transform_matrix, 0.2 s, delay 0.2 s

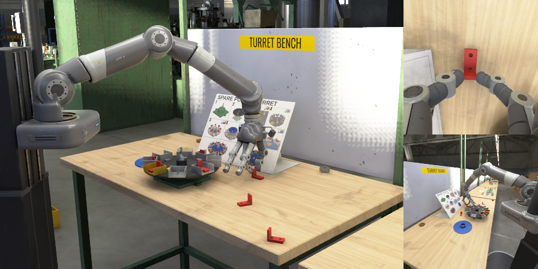R 726 215 902, 3 -7 -100, -67 -74 3, 17, tips 0 -22 175, 30 120 161, 0 18 177, -30 122 159. Base. Camera 675 -1547 1450, -8 97 -23, 100 8 -3
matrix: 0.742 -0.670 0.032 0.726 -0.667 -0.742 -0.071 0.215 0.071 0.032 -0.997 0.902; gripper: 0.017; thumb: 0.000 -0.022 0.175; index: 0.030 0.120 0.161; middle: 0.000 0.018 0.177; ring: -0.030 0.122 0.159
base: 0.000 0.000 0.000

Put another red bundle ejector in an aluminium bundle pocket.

matrix: 0.742 -0.670 0.032 0.726 -0.667 -0.742 -0.071 0.215 0.071 0.032 -0.997 0.911; gripper: 0.001; thumb: 0.000 -0.007 0.169; index: 0.030 0.107 0.170; middle: 0.000 -0.006 0.167; ring: -0.030 0.109 0.169
